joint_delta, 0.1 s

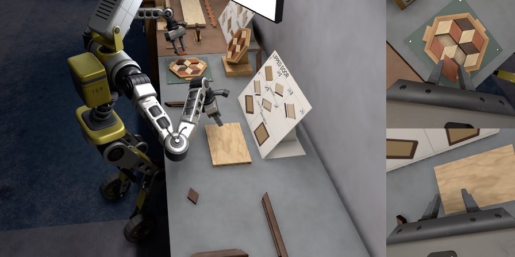R joints -12 71 17 139 -123 97 67, 346 -376 925, 38 -21 -90, -49 -87 0, 51. L joints 86 51 -85 87 -74 73 -48, 514 204 928, 8 -43 -90, -99 -17 0, 37. Torso joints 371. Base. Camera -360 -1220 1897, 41 60 -69, 83 -56 0

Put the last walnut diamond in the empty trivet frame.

R379403675511476553429500 L500496499511498498505494 B500500500
